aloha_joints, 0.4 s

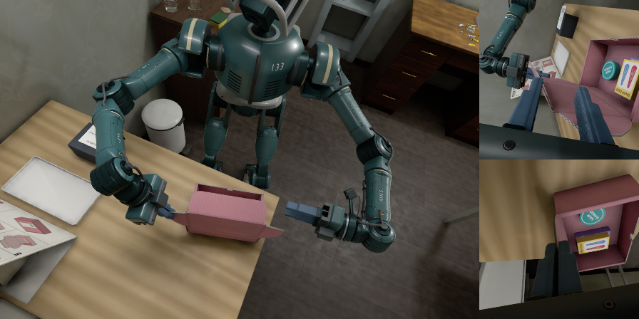R joints 88 33 -68 64 -79 93 -56, 582 -165 971, 0 44 -90, -100 0 0, 2. L joints 73 39 -58 62 -35 89 15, 535 146 1025, -23 -95 -22, 1 23 -97, 36. Torso joints 301. Base. Camera 770 -29 1632, -51 3 -86, -13 98 12
[1.281, 0.679, -1.008, 1.080, -0.617, 1.561, 0.262, 0.33, 1.530, 0.568, -1.195, 1.117, -1.373, 1.629, -0.986, 0.02, 0.301, 0.000, 0.000, 0.000]

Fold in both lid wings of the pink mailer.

[1.430, 0.599, -1.045, 0.940, -0.853, 1.799, -0.165, 0.33, 1.529, 0.569, -1.194, 1.117, -1.371, 1.628, -0.986, 0.04, 0.302, 0.000, 0.000, 0.000]
